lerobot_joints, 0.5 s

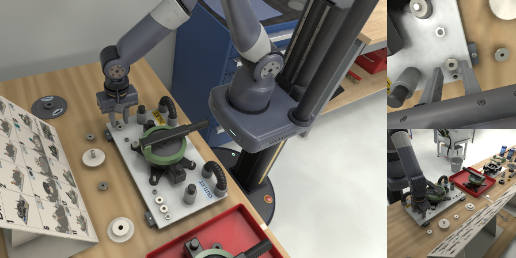R joints 11 43 89 0 48 79, 509 -85 34, 0 0 -100, 100 0 0, 30. Torso joints 543. Base. Camera 709 546 740, -42 -53 -74, -86 50 13
{"j1.pos": 10.9, "j2.pos": 43.2, "j3.pos": 89.0, "j4.pos": 0.3, "j5.pos": 47.8, "j6.pos": 78.8, "grip.pos": 27, "t1.pos": 542.9, "forward.pos": 0.0, "left.pos": 0.0, "turn_left.pos": 0.0}

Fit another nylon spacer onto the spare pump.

{"j1.pos": 11.0, "j2.pos": 45.5, "j3.pos": 89.3, "j4.pos": 0.4, "j5.pos": 45.1, "j6.pos": 78.7, "grip.pos": 27, "t1.pos": 543.0, "forward.pos": 0.0, "left.pos": 0.0, "turn_left.pos": 0.0}
